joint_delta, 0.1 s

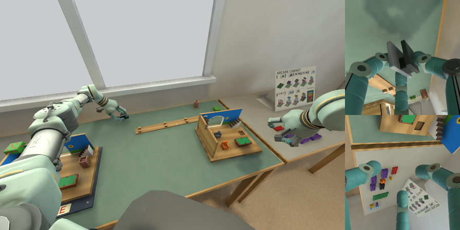R joints 105 54 -99 115 91 -88 76, 580 -279 229, 59 -4 -81, 78 28 56, 49, tips 0 -41 146, 25 15 147, -24 14 147. L joints 77 52 -83 31 -85 81 -4, 620 536 62, 37 -34 -86, 67 74 0, 23, tips 0 23 148, 15 -9 150, -14 -11 149. Torso joints 303. Base. Camera 108 27 589, 74 24 -63, 31 -95 0

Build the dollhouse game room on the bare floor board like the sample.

R500500500501500500500499t500500500i500500500m500500500 L508540497612482460615485t500489496i498507498m501505499 B500500500
